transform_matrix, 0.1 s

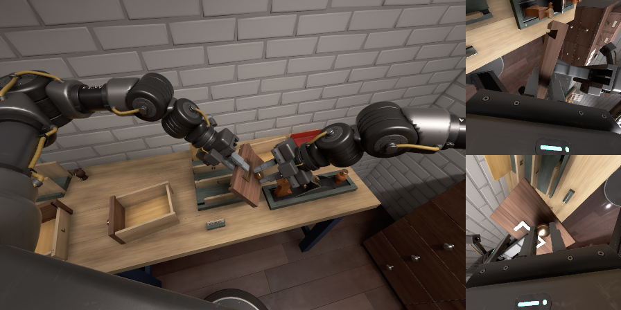R 449 4 1148, 0 71 -70, -46 -63 -63, 24. L 449 62 1159, -1 -71 -71, 0 -71 71, 18. Base. Camera 128 17 1573, 66 14 -74, 21 -98 0
right matrix: 0.890 -0.455 0.000 0.449 -0.320 -0.627 0.710 0.004 -0.324 -0.632 -0.704 1.148; gripper: 0.024
left matrix: 1.000 -0.001 -0.006 0.449 -0.005 -0.706 -0.708 0.062 -0.003 0.708 -0.706 1.159; gripper: 0.018
base: 0.000 0.000 0.000

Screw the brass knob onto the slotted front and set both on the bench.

right matrix: 0.548 -0.837 0.002 0.449 -0.590 -0.384 0.710 0.003 -0.593 -0.391 -0.704 1.148; gripper: 0.000
left matrix: 1.000 -0.003 -0.006 0.448 -0.006 -0.704 -0.710 0.062 -0.002 0.710 -0.704 1.160; gripper: 0.000
